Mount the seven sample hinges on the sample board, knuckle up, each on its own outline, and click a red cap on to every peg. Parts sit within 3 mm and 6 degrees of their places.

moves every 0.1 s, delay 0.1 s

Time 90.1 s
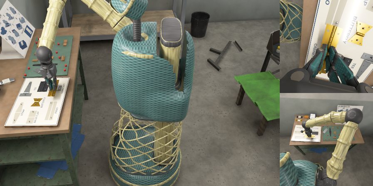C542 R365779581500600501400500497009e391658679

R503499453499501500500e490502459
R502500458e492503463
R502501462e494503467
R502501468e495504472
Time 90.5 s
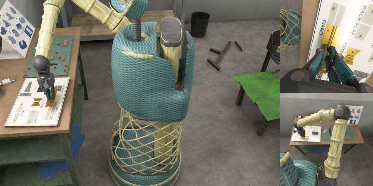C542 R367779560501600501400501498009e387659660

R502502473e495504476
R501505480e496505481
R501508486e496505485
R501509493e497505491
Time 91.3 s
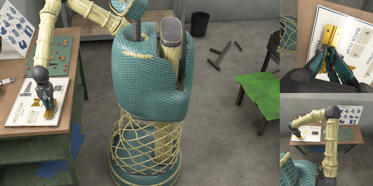C542 R368784546500600500400500498009e384662646

hold
hold
hold
R500499501
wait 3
R500503499
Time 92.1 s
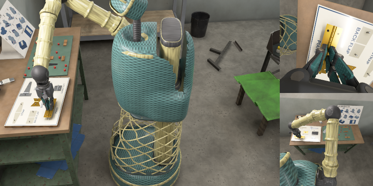C542 R367784547500600500400500498009e384662647

R500507499
R500508500
R501507500
R501506500
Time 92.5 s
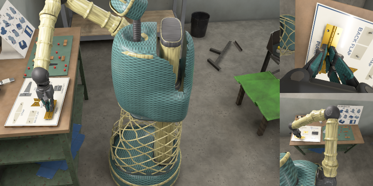C542 R367786547500600500400500499009e383663646

R500506500
R500506500
R500504500
hold
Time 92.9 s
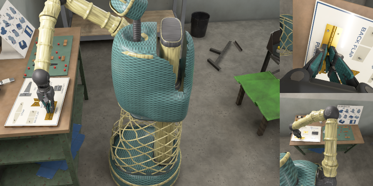C542 R367789546500600500400500498009e382664644

hold
R500502500500500500511
hold
hold
hold
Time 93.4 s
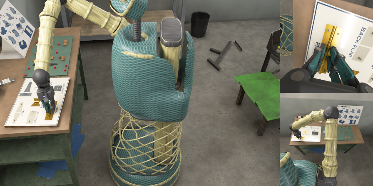C542 R367789546500600500400500498019e382664644

hold
hold
R501493501
R500483504
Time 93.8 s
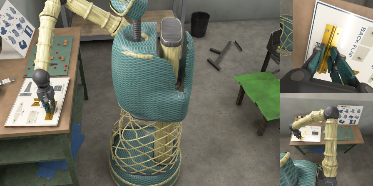C542 R367789547500600500400500498020e382664644

R495477517e505492524
R490477532500499500500
R484485547
R481493557e508500554
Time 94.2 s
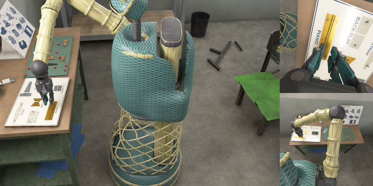C542 R364780557499600500400499498020e385661654

R481498561500499499500e508505557
R480500562e510505555
R480500562501499500500e512506553
R480500561e514507552
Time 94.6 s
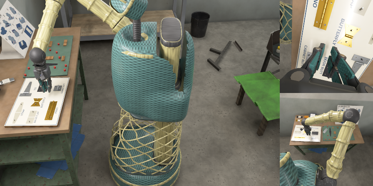C542 R356779583500600499400500497020e389661679

R480500561e516508550
R481500561501499500500e518509548
R481499561e520510546
R480499560e520511544
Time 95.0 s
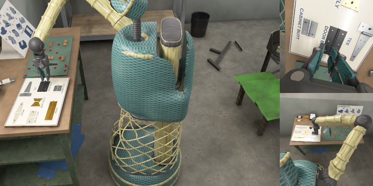C542 R347779610500600500400500495020e396665702

R481499557501499500500e519511539
R482500554e519510535
R483500550e518510531
R485499545
